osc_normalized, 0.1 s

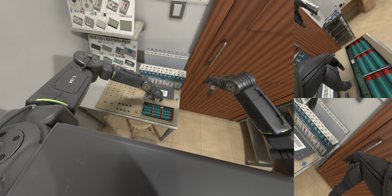R 527 -264 214, 0 0 -100, 99 14 0, 81, tips 13 -10 103, 18 89 104, 3 89 105, -11 90 102, -24 88 86. L 467 15 63, -5 7 -100, -22 97 8, 22, tips 12 -16 104, 13 -63 105, 5 -37 62, -8 -34 54, -18 -32 48. Base. Head 12 60. Camera 119 12 695, 49 11 -87, 21 -98 0

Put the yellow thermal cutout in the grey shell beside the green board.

[0.000, 0.000, 0.000, 0.000, 0.000, 0.000, -1.00, 0.000, 0.000, 0.000, 0.000, 0.000, 0.000, 0.000, 0.000, 0.000, 0.000, 0.000, 0.000, 0.000, 0.000, 0.000, 0.090, 0.163, 0.003, 0.033, 0.019, 0.234, 0.46, 0.000, 0.000, 0.000, 0.000, 0.000, 0.000, 0.000, 0.000, 0.000, 0.000, 0.000, 0.000, 0.000, 0.000, 0.000, 0.000, 0.000, 0.000, 0.000, 0.000]
